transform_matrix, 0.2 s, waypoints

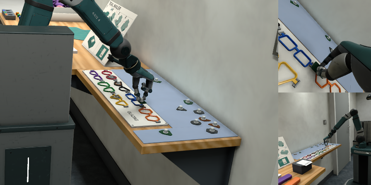R 149 -471 52, 1 -5 -100, 16 -99 5, 3, tips 15 33 125, 16 57 126, 6 45 63. Base. Camera -1388 195 653, 87 -37 -33, -35 -93 11
matrix: 0.987 0.158 0.009 0.149 0.158 -0.986 -0.046 -0.471 0.002 0.047 -0.999 0.052; gripper: 0.003; thumb: 0.015 0.033 0.125; index: 0.016 0.057 0.126; middle: 0.006 0.045 0.063
base: 0.000 0.000 0.000

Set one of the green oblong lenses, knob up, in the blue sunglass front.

matrix: 0.987 0.160 0.008 0.150 0.160 -0.986 -0.046 -0.471 0.001 0.046 -0.999 0.052; gripper: 0.000; thumb: 0.016 0.043 0.122; index: 0.017 0.047 0.123
base: 0.044 0.000 0.000
